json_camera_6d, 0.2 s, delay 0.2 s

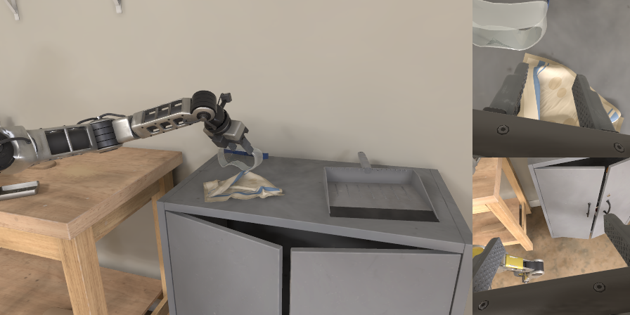R -315 -9 278, 29 27 92, 95 2 -31, 110. L 14 -27 1011, 45 48 75, 79 17 -58, 50. Camera 1306, -3 -95 -32
{"right": {"position": [-0.315, -0.009, 0.278], "rotation": [0.101, -0.962, 0.252, 0.951, 0.020, -0.307], "gripper": 0.110}, "left": {"position": [0.014, -0.027, 1.011], "rotation": [0.407, -0.862, 0.302, 0.794, 0.171, -0.583], "gripper": 0.050}}

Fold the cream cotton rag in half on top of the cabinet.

{"right": {"position": [-0.315, -0.009, 0.278], "rotation": [0.102, -0.962, 0.252, 0.951, 0.020, -0.307], "gripper": 0.110}, "left": {"position": [0.019, -0.018, 1.037], "rotation": [0.393, -0.865, 0.311, 0.810, 0.165, -0.563], "gripper": 0.043}}
